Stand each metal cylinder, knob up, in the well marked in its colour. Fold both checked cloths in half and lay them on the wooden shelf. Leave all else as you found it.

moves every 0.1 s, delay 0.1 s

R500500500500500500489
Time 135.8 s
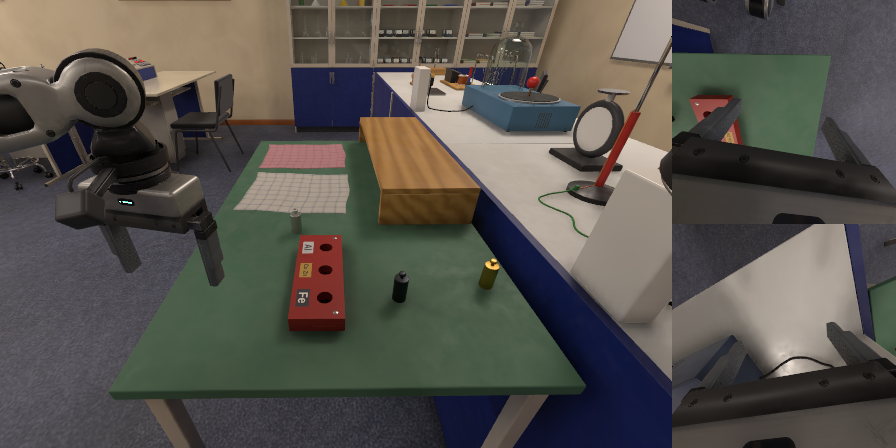C533 R634566300500600500402500521110e563511291 L449564326501600500402501520110e388521289 E512533

R500490499
R499475497500500500481
R498459495
R498450494500500500484
R499446494
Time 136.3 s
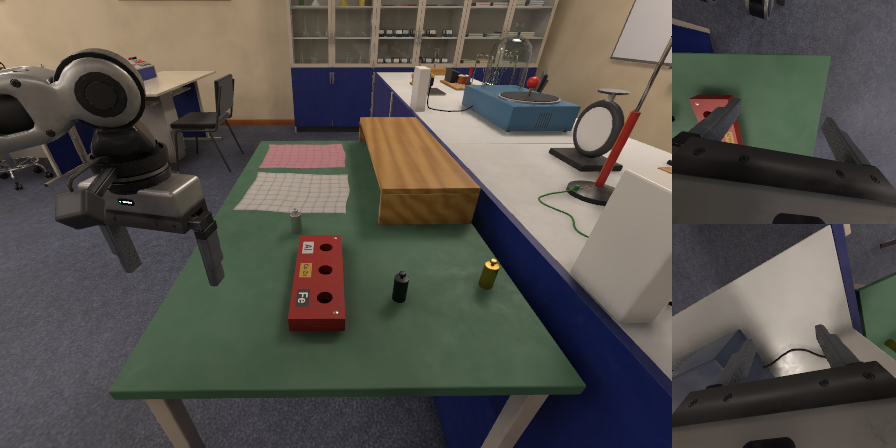C533 R634553299500600500402500521068e563507290 L449564326501600500402501520110e388521289 E512533

R498445494500500500491
R498452494
R499462495e505479488
R500477498e503483490
Re501492495
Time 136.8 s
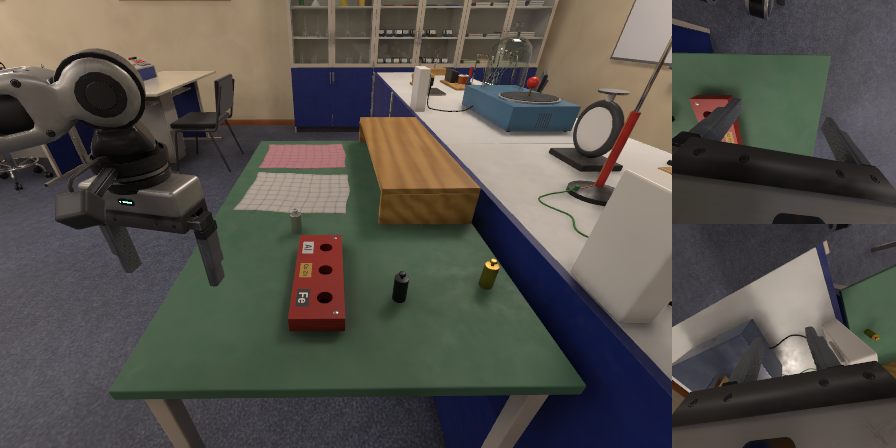C533 R633529296500600500402500521057e565495284 L449564326501600500402501520110e388521289 E512533

hold
R500501500
hold
B500500501
B500500505
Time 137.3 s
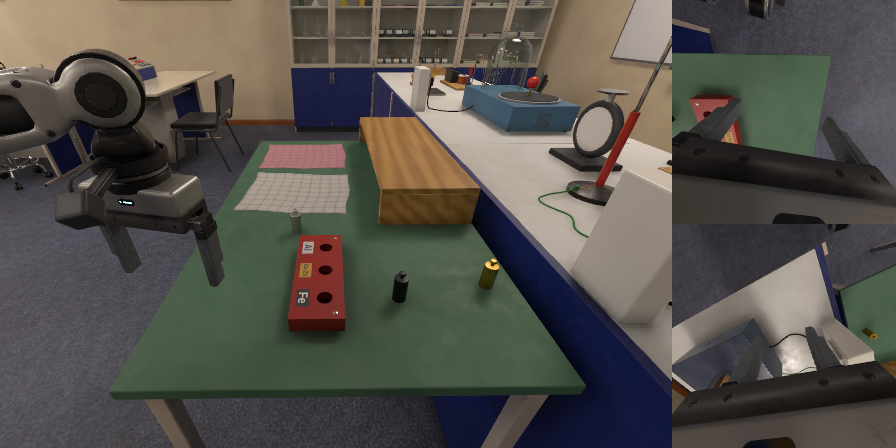C533 R633528296500600500402500521057e565493283 L449564326501600500402501520110e388521289 E512533

B500500511
B500500517
B500500522
R500500501 B500500527
B500500532
